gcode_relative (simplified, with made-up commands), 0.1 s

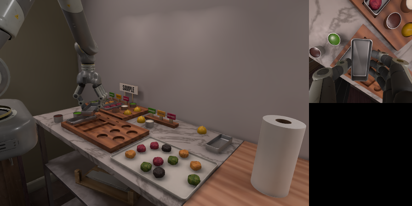R 460 293 94, 1 0 -100, 75 -66 1, 49, tips 0 -37 175, 30 36 178, 0 36 178, -30 36 178. Base. Camera 85 -621 392, 63 73 -28, 76 -65 3

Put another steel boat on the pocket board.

G91 G1 X-2.3 Y-13.9 Z-0.4 A-0.1 B0.0 C-3.6 S34.5
